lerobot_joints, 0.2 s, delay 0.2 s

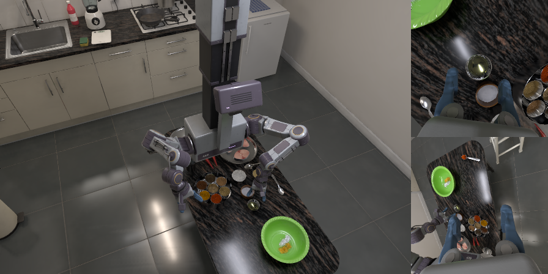R joints 163 33 37 75 80 -60 121, 402 -294 1239, 28 27 -92, 4 -96 -27, 72. L joints 114 32 61 128 54 7 140, 335 104 915, 22 -21 -95, -67 -75 1, 72. Torso joints 479. Base. Camera 938 -471 2305, -60 27 -76, 39 92 1
{"right_j1.pos": 163.0, "right_j2.pos": 33.1, "right_j3.pos": 36.5, "right_j4.pos": 75.1, "right_j5.pos": 79.9, "right_j6.pos": -60.4, "right_j7.pos": 120.7, "right_grip.pos": 100, "left_j1.pos": 113.9, "left_j2.pos": 32.5, "left_j3.pos": 61.0, "left_j4.pos": 128.4, "left_j5.pos": 54.1, "left_j6.pos": 7.1, "left_j7.pos": 140.5, "left_grip.pos": 100, "t1.pos": 478.6, "forward.pos": 0.0, "left.pos": 0.0, "turn_left.pos": 0.0}

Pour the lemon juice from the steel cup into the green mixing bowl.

{"right_j1.pos": 163.1, "right_j2.pos": 33.2, "right_j3.pos": 36.5, "right_j4.pos": 75.0, "right_j5.pos": 79.9, "right_j6.pos": -60.4, "right_j7.pos": 120.6, "right_grip.pos": 100, "left_j1.pos": 110.2, "left_j2.pos": 28.6, "left_j3.pos": 59.3, "left_j4.pos": 125.9, "left_j5.pos": 53.5, "left_j6.pos": 10.7, "left_j7.pos": 143.9, "left_grip.pos": 100, "t1.pos": 478.7, "forward.pos": 0.0, "left.pos": 0.2, "turn_left.pos": 0.0}
